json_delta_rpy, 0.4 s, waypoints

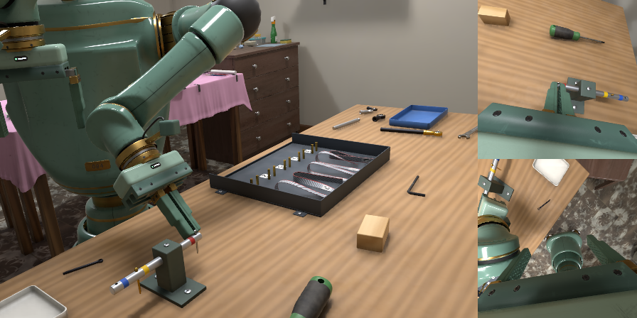R 476 -11 225, 0 0 -100, 0 -100 0, 110. L 601 200 67, 53 46 -71, 66 -75 0, 4. Camera 1179 199 379, -93 14 -34, 17 98 -7

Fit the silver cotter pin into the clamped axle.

{"right": {"position": {"x": -0.1, "y": -0.1, "z": -0.4}}, "left": {"position": {"x": 0.1, "y": 0.8, "z": 0.2}, "grip": 0.14}}
